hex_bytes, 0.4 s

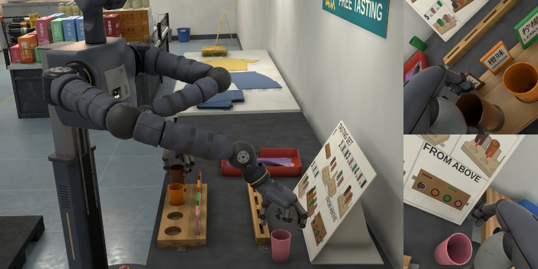R 187 675 1123, 0 100 0, 96 0 -28, 80, tips 15 -1 125, 24 94 126, 7 94 125, -10 40 66, -22 39 60. L -107 686 1502, 0 100 0, -99 0 16, 44, tips 15 -12 125, 24 -70 126, 6 -72 125, -10 -43 56, -22 -42 51. Base. Camera 785, -1 35 94, 100 4 0

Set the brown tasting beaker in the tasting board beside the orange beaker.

8008008008008008002B48008008008008008008008008008008008008008008007FF80F81A800800800B15800800800800800800800800800800800800800800800800800800
